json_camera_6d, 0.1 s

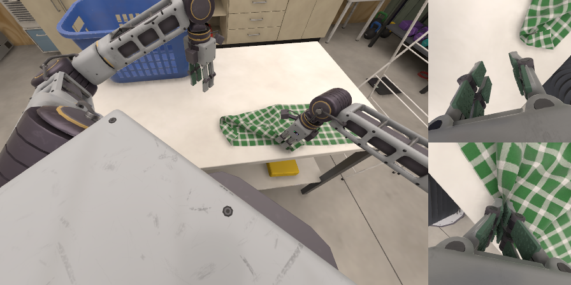R 269 -6 659, -16 41 90, 72 -58 39, 2. L -43 -220 609, -1 53 85, 79 52 -32, 44. Camera 592, 0 -53 -85
{"right": {"position": [0.269, -0.006, 0.659], "rotation": [-0.676, -0.710, 0.198, 0.719, -0.575, 0.391], "gripper": 0.002}, "left": {"position": [-0.043, -0.220, 0.609], "rotation": [0.612, -0.666, 0.426, 0.791, 0.521, -0.321], "gripper": 0.044}}

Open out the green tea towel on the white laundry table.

{"right": {"position": [0.253, -0.031, 0.631], "rotation": [-0.582, -0.779, 0.236, 0.787, -0.466, 0.404], "gripper": 0.001}, "left": {"position": [-0.043, -0.220, 0.609], "rotation": [0.612, -0.666, 0.426, 0.791, 0.521, -0.321], "gripper": 0.043}}
